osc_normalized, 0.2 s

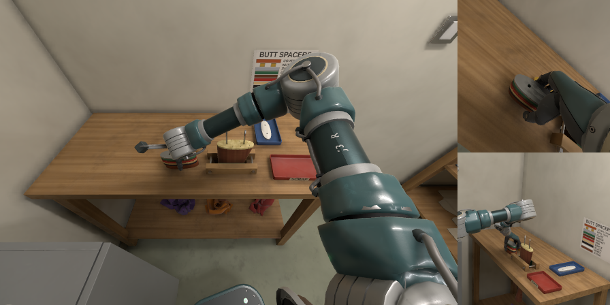R 587 30 854, 3 11 -99, 99 -10 1, 57, tips 15 12 124, 21 81 125, 4 86 126, -13 82 121, -28 84 109. Base. Head -18 48. Camera 139 -17 1365, 63 -21 -75, -30 -95 1

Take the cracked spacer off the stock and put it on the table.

[-0.002, -0.002, 0.052, -0.007, 0.003, 0.000, -0.15, 0.000, 0.000, 0.000, 0.000, 0.000, 0.000, -0.001, -0.011, 0.000, 0.000, 0.000, 0.000, 0.000, 0.000, 0.000, 0.000, 0.000, 0.000, 0.000, 0.000]
